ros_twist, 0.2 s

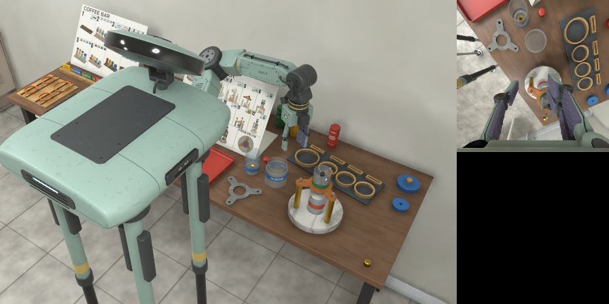R 493 -244 267, 0 -1 -100, 87 -50 1, 54. Base. Camera -608 -697 1253, 63 40 -66, 55 -83 2

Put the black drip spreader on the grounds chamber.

twist: {linear: {x: 0.013, y: 0.230, z: -0.051}, angular: {x: 0.00, y: 0.00, z: 0.00}}
gripper: {position: 0.076}
cmd_vel: {linear: {x: 0.000, y: 0.000}, angular: {z: 0.00}}
